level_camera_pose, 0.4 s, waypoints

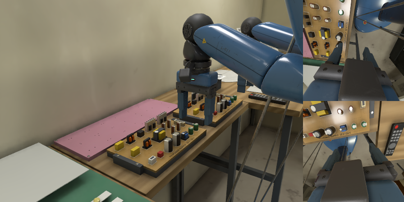R 365 288 950, 0 100 0, 61 0 79, 94. L 108 266 616, -1 100 -1, 79 0 -61, 66. Camera 382, -1 34 94, 100 4 0
R591572488500600500561500579094 L527567404499600499579500439066

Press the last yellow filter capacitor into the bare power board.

L530566405500600500579500439094
